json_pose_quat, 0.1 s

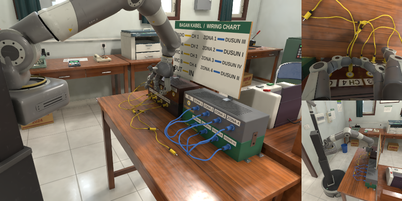R 643 -239 122, -3 18 -98, 61 78 13, 0, tips 0 -14 158, 30 95 176, 0 8 160, -30 95 177. Base. Camera -349 -600 494, 86 36 -37, 39 -92 0
{"arm": {"position": [0.643, -0.239, 0.122], "rotation": [0.044, -0.321, -0.942, -0.083], "gripper": 0.000, "thumb": [0.000, -0.014, 0.158], "index": [0.030, 0.095, 0.176], "middle": [0.000, 0.008, 0.160], "ring": [-0.030, 0.095, 0.177]}, "base": [0.000, 0.000, 0.000]}

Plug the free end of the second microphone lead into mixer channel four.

{"arm": {"position": [0.645, -0.241, 0.123], "rotation": [0.023, -0.316, -0.946, -0.072], "thumb": [0.000, -0.010, 0.156], "index": [0.030, 0.094, 0.176], "middle": [0.000, 0.001, 0.156], "ring": [-0.030, 0.094, 0.177]}, "base": [0.000, 0.000, -0.001]}
